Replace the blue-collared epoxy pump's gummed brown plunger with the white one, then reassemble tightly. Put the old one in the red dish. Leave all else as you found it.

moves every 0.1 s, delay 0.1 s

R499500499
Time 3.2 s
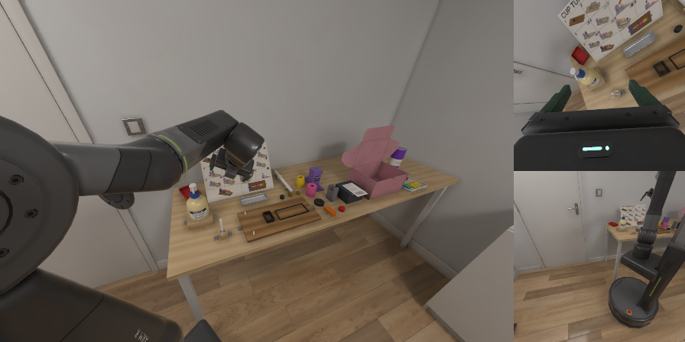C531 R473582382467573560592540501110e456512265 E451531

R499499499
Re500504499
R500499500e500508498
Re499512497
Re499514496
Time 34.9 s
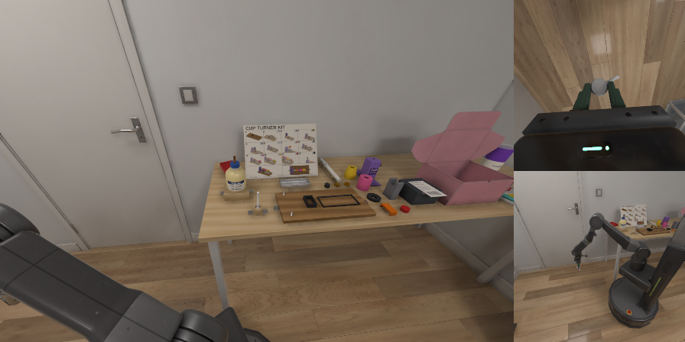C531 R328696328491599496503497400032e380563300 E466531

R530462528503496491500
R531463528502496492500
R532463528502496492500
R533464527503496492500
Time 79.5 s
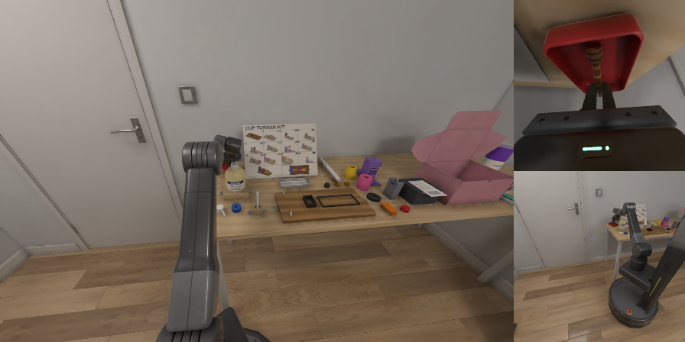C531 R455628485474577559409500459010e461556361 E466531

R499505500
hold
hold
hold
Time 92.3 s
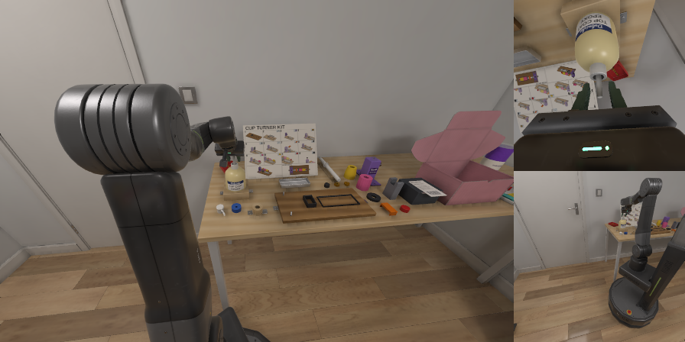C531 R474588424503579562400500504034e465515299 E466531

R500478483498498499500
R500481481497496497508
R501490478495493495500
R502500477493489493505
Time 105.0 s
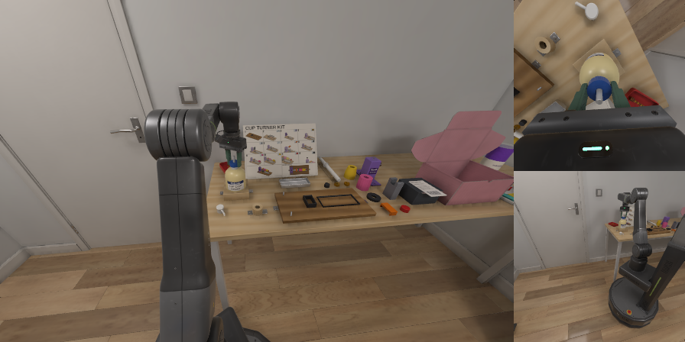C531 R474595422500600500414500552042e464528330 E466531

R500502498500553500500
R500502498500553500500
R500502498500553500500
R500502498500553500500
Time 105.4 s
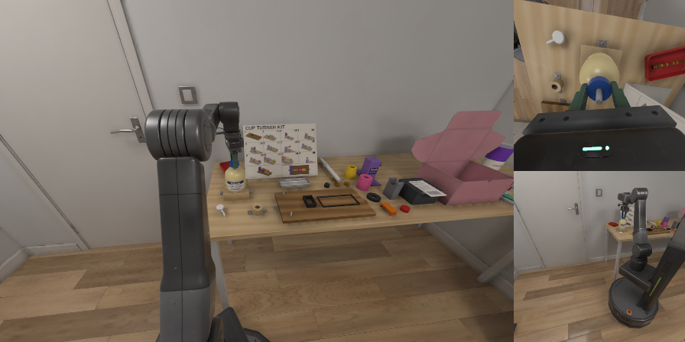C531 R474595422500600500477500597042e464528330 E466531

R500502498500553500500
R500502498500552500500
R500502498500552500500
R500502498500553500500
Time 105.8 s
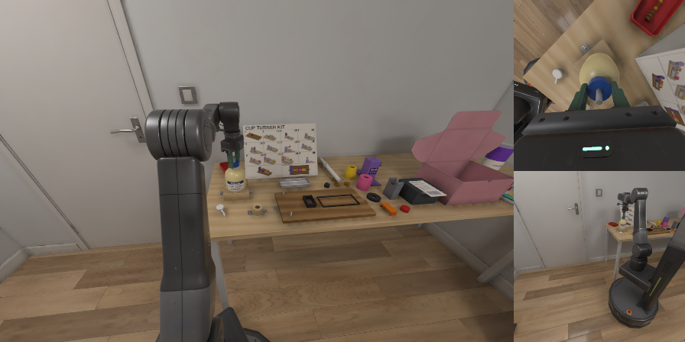C531 R474595422500600500561500579042e464528330 E466531

R500502498500550500500
R500502498500531500500
R500502498500511500500
hold
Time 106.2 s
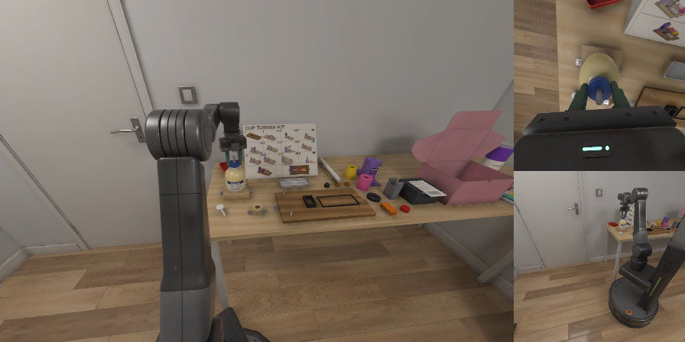C531 R474595422500600500594500534042e464528330 E466531

hold
R500499499
hold
hold
hold
R500499499500500500510
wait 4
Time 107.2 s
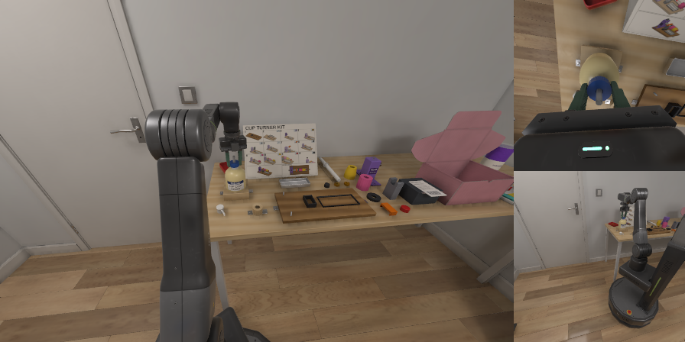C531 R474595422500600500594500533047e464528330 E466531

hold
R500500498500492500500
R500501498500471500500
R499501498500454500500
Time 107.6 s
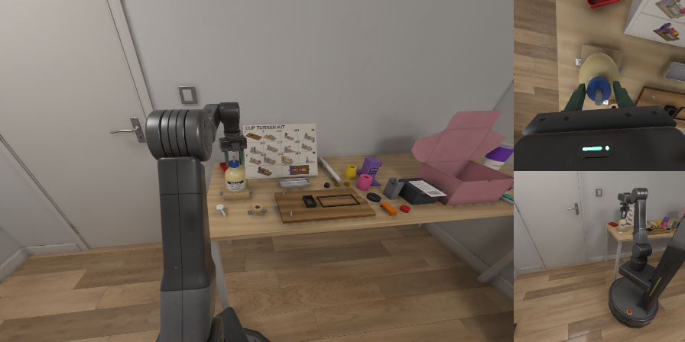C531 R474595422500600499586500551052e464528330 E466531

R499500498501448500500
R500499499501447500500
R500499499500447500500
R500499499500447500500
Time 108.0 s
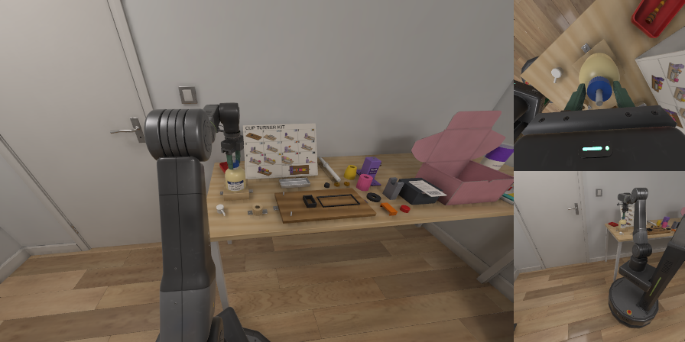C531 R474596422500600500523500597052e464528330 E466531

R500499498500446500500
R500498498500446500500
R499499499500447500500
R499499499500447500500
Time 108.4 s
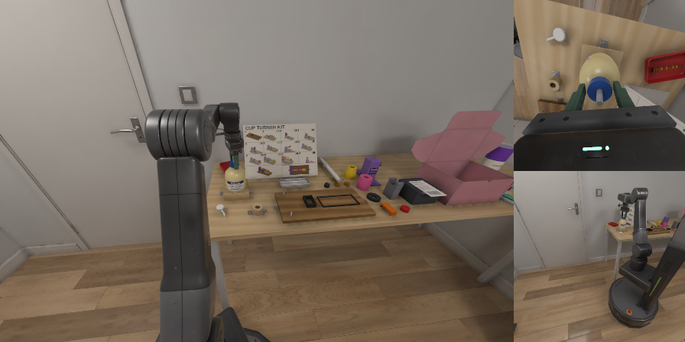C531 R474595422500600500445500584052e464528330 E466531

R500499498500447500500
R500498498500447500500
R500498499500447500500
R500499499500447500500
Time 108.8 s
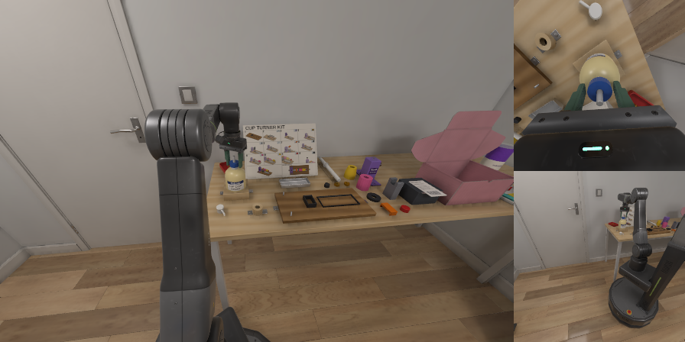C531 R474595422500600500404500528052e464528330 E466531

R500499499500447500500
R500499498500447500500
R499499498500447500500
R499499499500447500500
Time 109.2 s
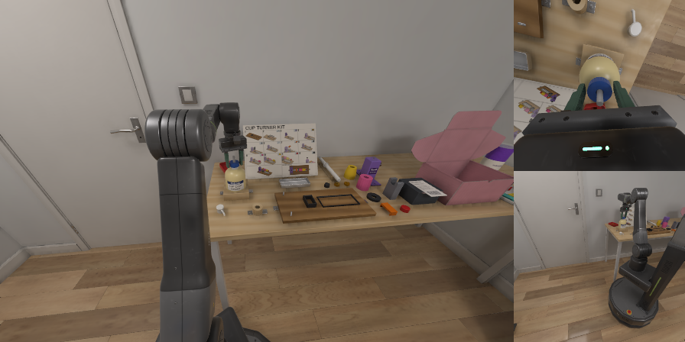C531 R474595422500600500419500441052e464528330 E466531

R500498499500447500500
R500499499500446500500
R500499498501446500500
R500499498501455500500
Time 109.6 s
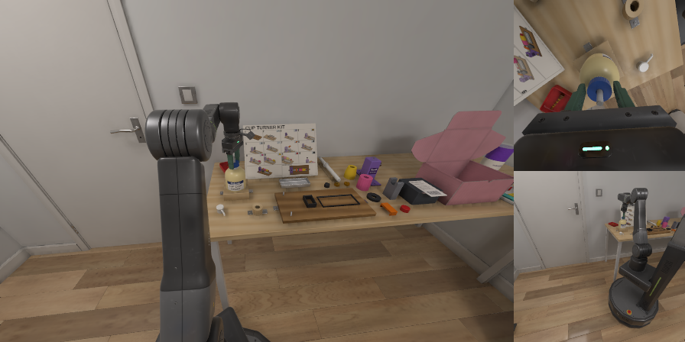C531 R474595422500600500487500401052e464528330 E466531

R500498498500476500500
hold
hold
R499499499500501500460
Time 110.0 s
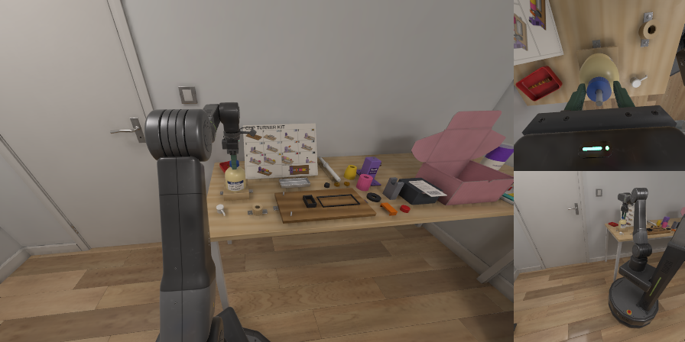C531 R474595422500600500509500400052e464528330 E466531

R499499499500500500460
R500499499500500500460
hold
hold
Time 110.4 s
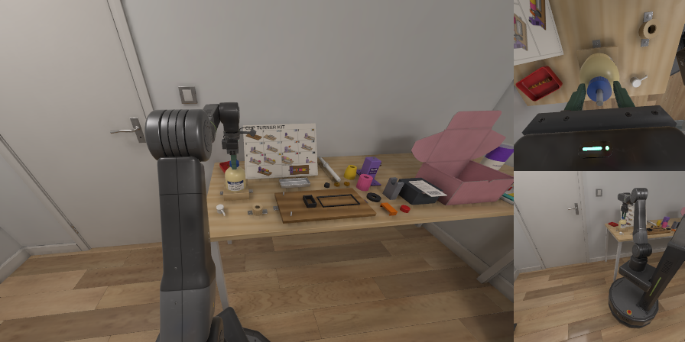C531 R474595422500600499508499400046e464528330 E466531

R500499498501500500490
R500499498501508500490
R500499498500529500490
R500499498500547500500
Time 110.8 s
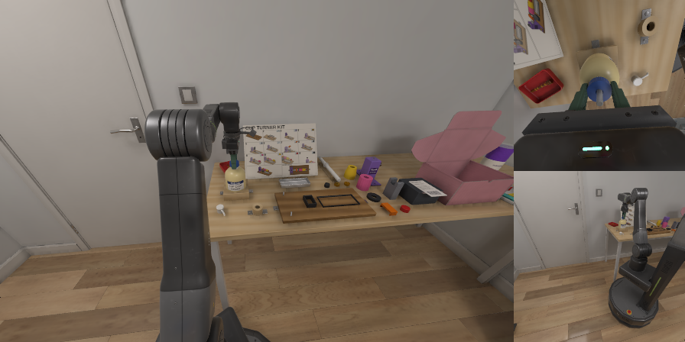C531 R474595422500600500489500401041e464528330 E466531

R500499498500553500500
R500499499500553500500
R500499499500553499500
R500499499500553499500
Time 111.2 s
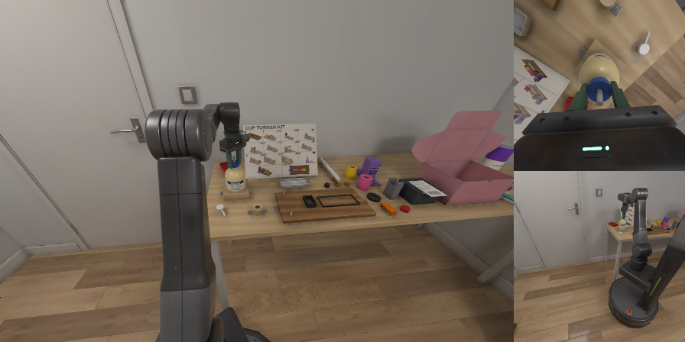C531 R474595422500600499421499439041e464528330 E466531

R500499499500553500500
R500499499500554499500
R500499499500554499500
R500499499500553499500
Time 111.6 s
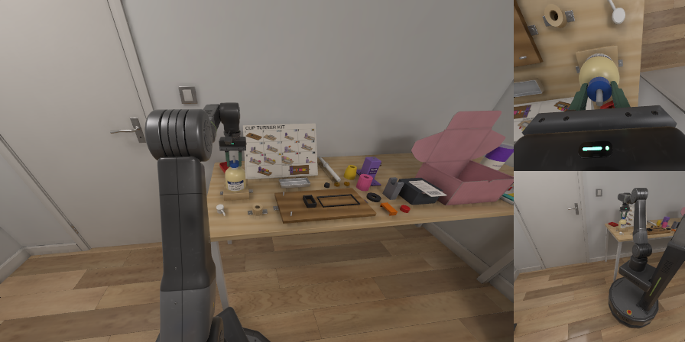C531 R474595422499600500401499516041e464528330 E466531

R500499499500553499500
R500499499500553499500
R500499499500553499500
R500499498499553499500
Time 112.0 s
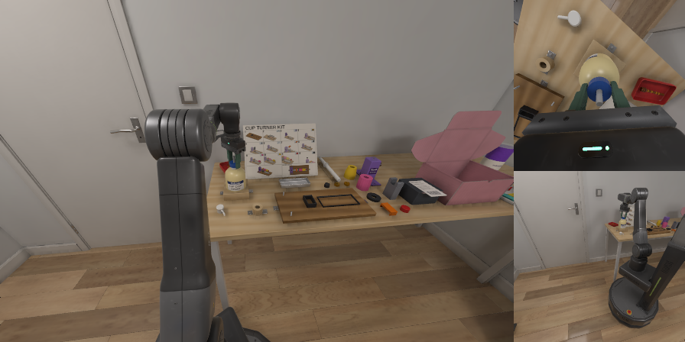C531 R474595422499600500443499582041e464528330 E466531

R500499498499554500500
R501499498499554500500
R501499498499553500500
R500499498499553500500
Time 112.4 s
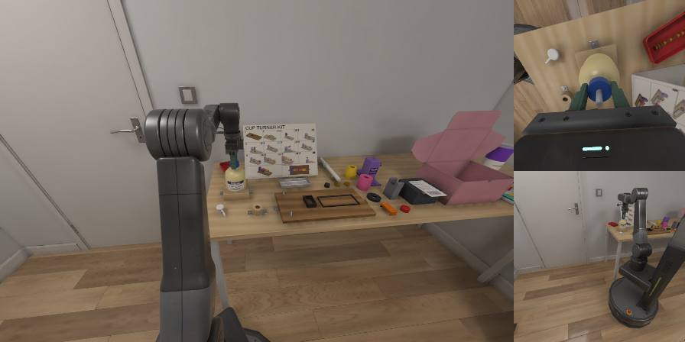C531 R474596422500600501511499599041e464528330 E466531

R500499498499553500500
R500499498499553500500
R500499498499554501500
R500499498499545501500
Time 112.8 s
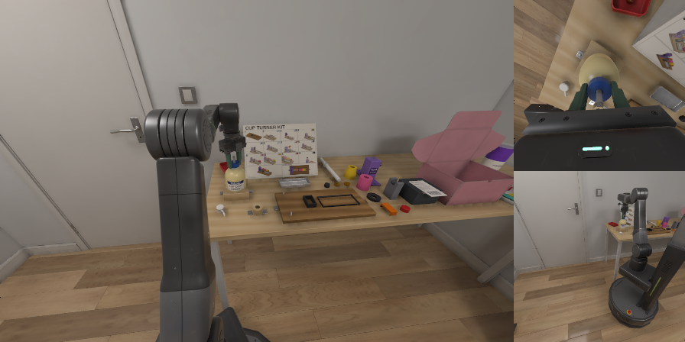C531 R474596422500600501585499552041e464528330 E466531

R500499498499524501500
hold
R500499498500501501500
hold
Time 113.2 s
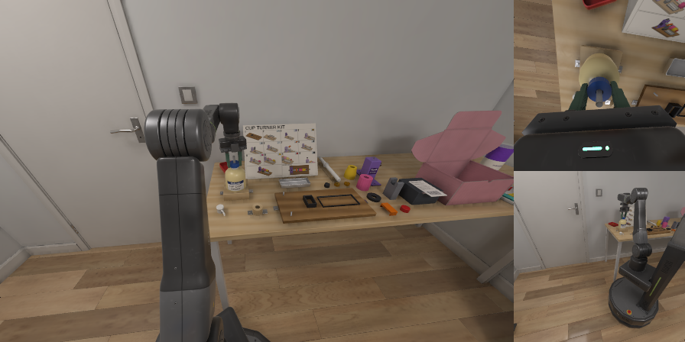C531 R474596422501600500595499532041e464528330 E466531

hold
R500499499500500500500
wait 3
R500499499500500500510
hold
hold
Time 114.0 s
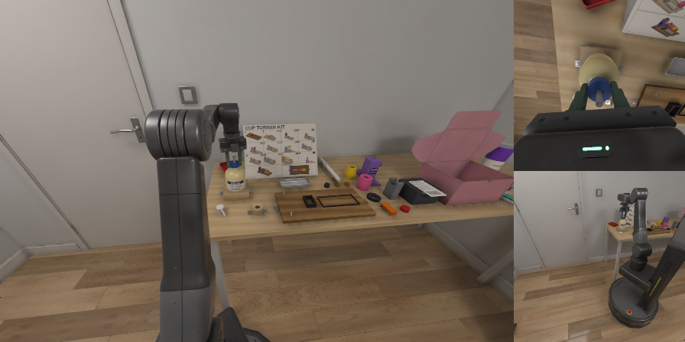C531 R474596422501600500595499532041e463528330 E466531

hold
R500499498500494501500
R499499498500474501500
R500498498500455500500
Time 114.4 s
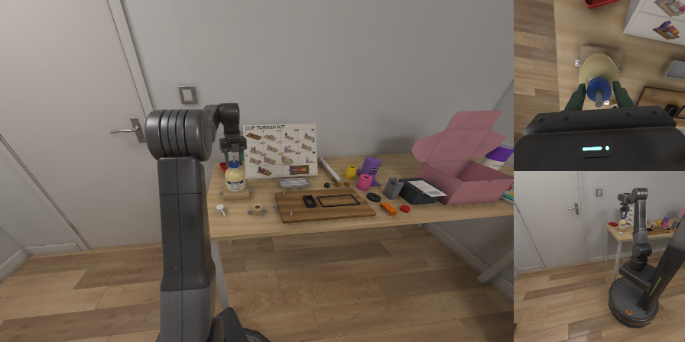C531 R474596422500600500592500540051e464528330 E466531

R500499498500447500500
R500499498500446500500
R499499498500446500500
R499499499500446500500
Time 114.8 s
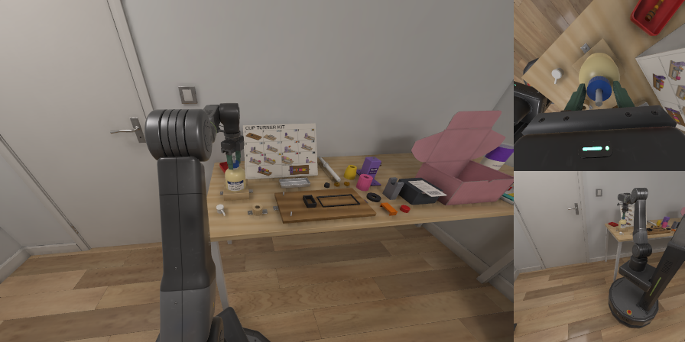C531 R474596422500600500526500597051e464528330 E466531

R500499499500446500500
R500499499500446500500
R500498498500446500500
R500499498500445500500
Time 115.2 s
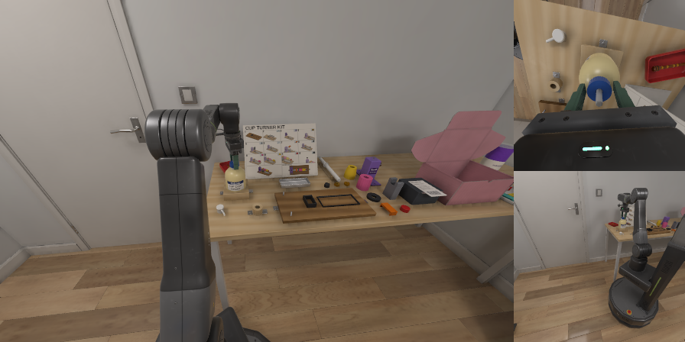C531 R474596422500600500446500584051e464528330 E466531

R500499498500445500500
R499499499500446500500
R499499499500446500500
R500499499500446500500
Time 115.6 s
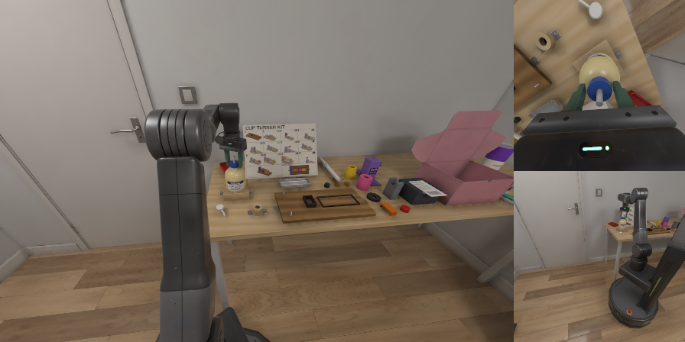C531 R474596422500600500402500517051e463528330 E466531

R500499498500446500500
R500499498500446500500
R500499499500446500500
R500499499500446500500
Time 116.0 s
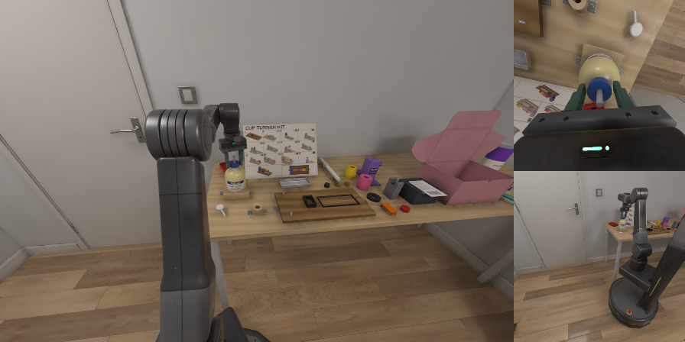C531 R474596422500600500415500448051e464528330 E466531

R499499498500446500500
R499498498500446500500
R500498499500446500500
R500499499500451500500
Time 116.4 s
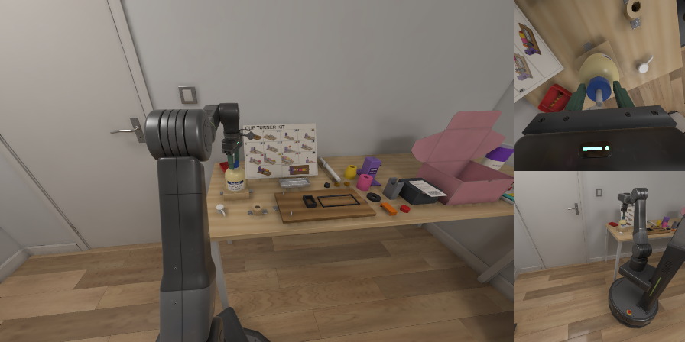C531 R474596422500600500490500400051e464528330 E466531

R500499499501471500500
R500499498501490500500
R500499498
R500499499500500500484
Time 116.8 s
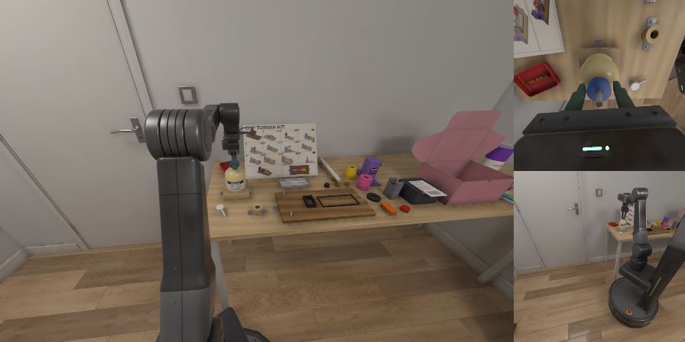C531 R474596422500600500517500401051e464528330 E466531

hold
hold
hold
R499499498500505500500
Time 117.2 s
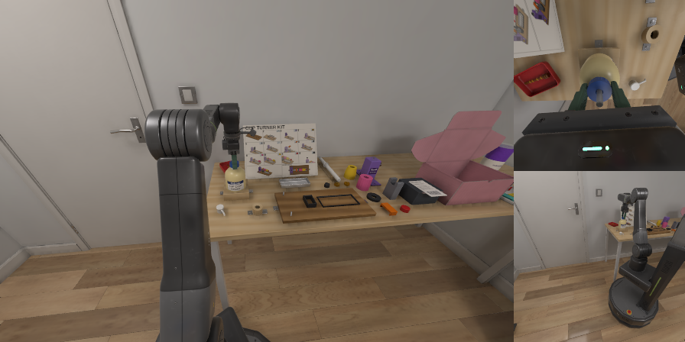C531 R474596422500600500517500401042e464528330 E466531

R499499498500524500500
R499499498500541500490
R499499498500548500500
R499499498500549500500
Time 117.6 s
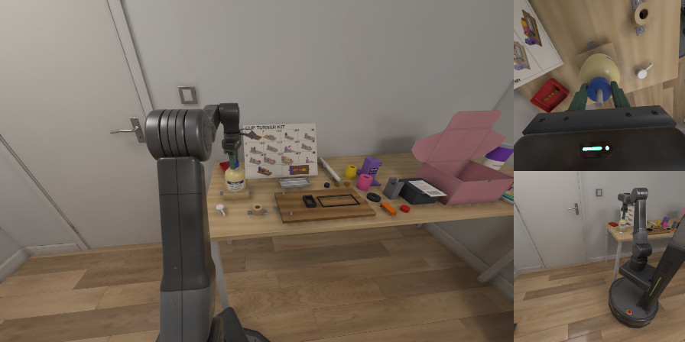C531 R474596422500600500465500406042e463528330 E466531

R500499498500549500500
R500499499500550500500
R500499499500550500500
R500499499500549500500
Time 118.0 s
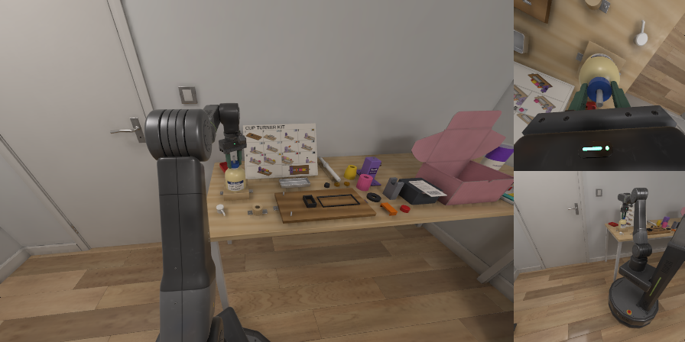C531 R474596422500600500415500447042e464528330 E466531

R500499499500549500500
R500499499500550500500
R500499499500550500500
R500499499500547500500
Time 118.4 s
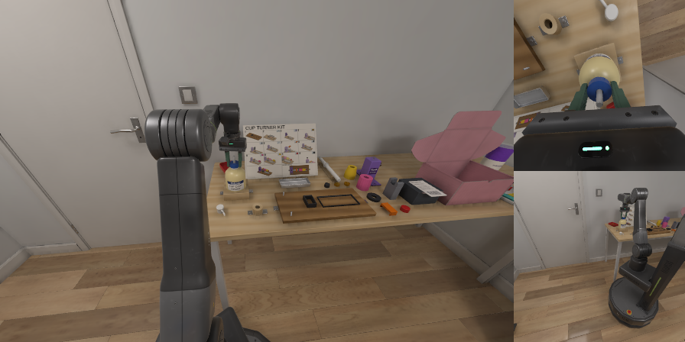C531 R474596422500600500404500529042e464528330 E466531

R500499499500539500500
R500499499500531500500
R500499499500527500500
R500499499500526500500
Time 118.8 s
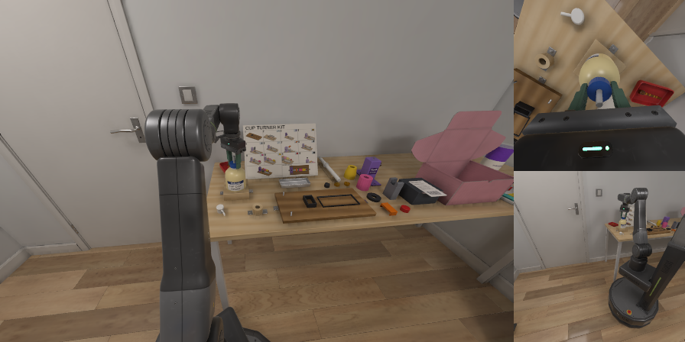C531 R474596422500600500427500568042e464528330 E466531

R500499499500527500500
R500499499500525500500
R500499498500515500500
R500499498500506500500
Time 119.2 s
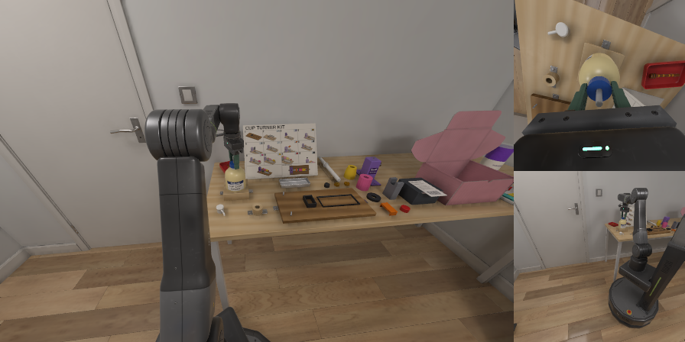C531 R474596422500600500455500589042e464528330 E466531

hold
hold
R500499498500501500514
hold
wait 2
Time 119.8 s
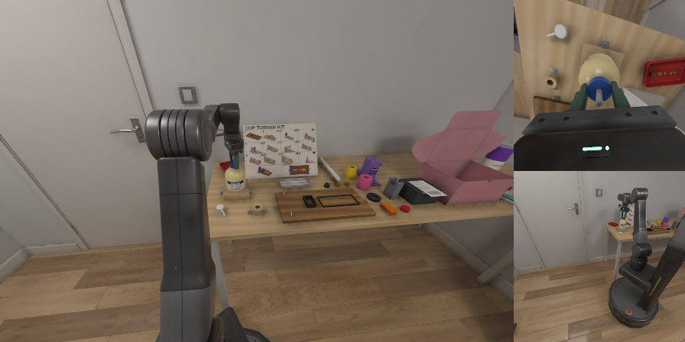C531 R474596422500600500456500590055e464528330 E466531

hold
hold
R499487499
R499476498
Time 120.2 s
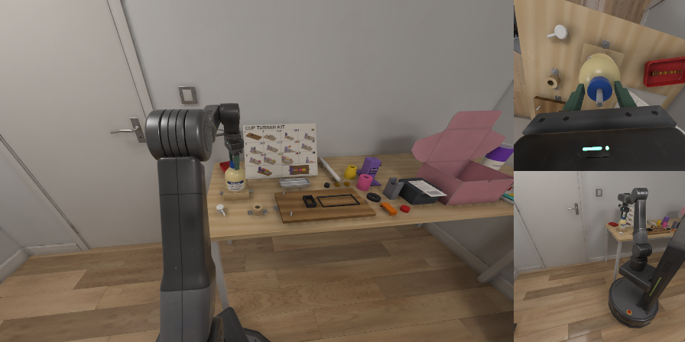C531 R474594422500600500457500590056e464528330 E466531

R495474494502496500500
R490479490504491501500
R487485485505487502500
R487491483506484502503
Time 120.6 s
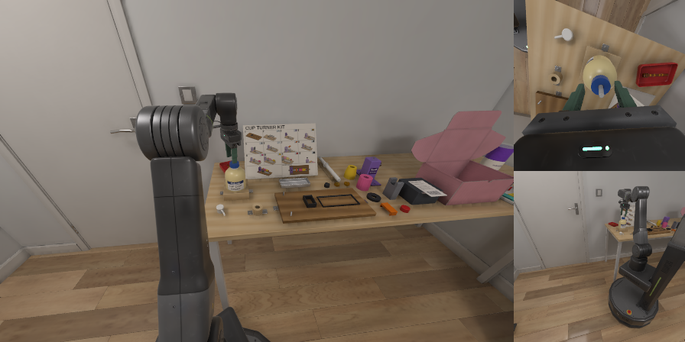C531 R470585418498600504446495584056e463524323 E466531

R487497482508483502500
R488501480508482502500
R489505480508482501500
R491508481508483501500
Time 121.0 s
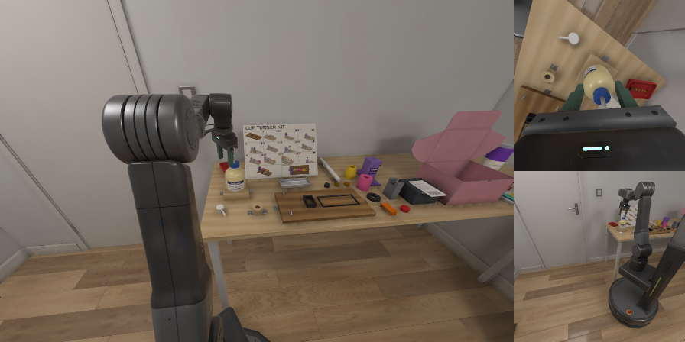C531 R465586410493599515426485566059e463518310 E466531

R492511482508483501500
R493513483508483500500
R495514484508484499500
R496515484509484499500
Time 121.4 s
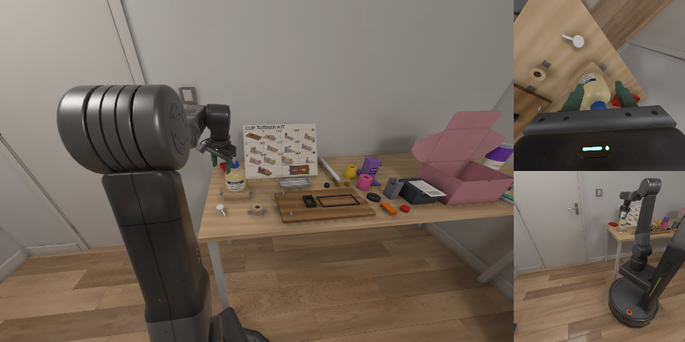C531 R462592403488596525412478542059e464515298 E466531

R496516485509483499500
R497516486509483498500
R498517487510484497500
R498518487510485497500
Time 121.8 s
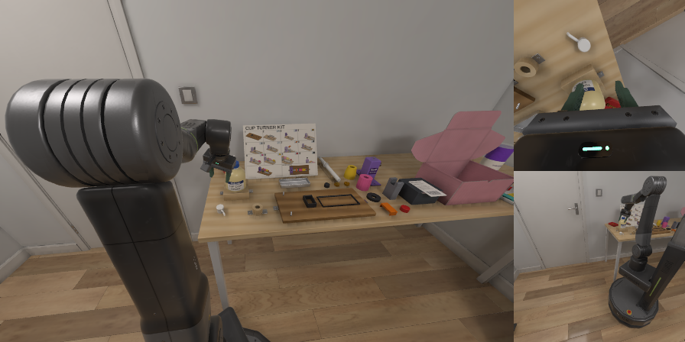C531 R461599397483592535404476515059e465513290 E466531

R499518487510485497500
R499518488510484496500
R500518488510484496500
R500519489510485496500
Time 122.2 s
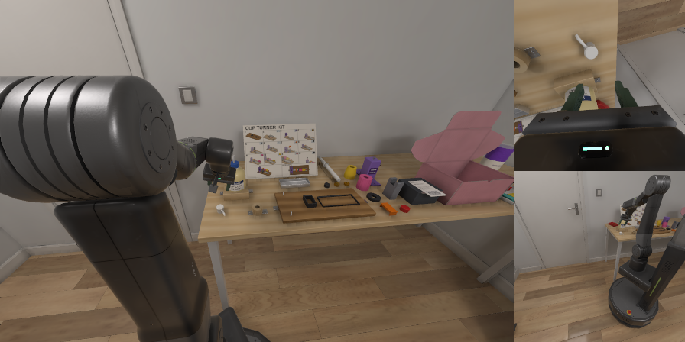C531 R460607392478587544402481488059e466513285 E466531

R501519490510486495500
R501519490511486495500
R501519490511486495500
R501519490510487494500
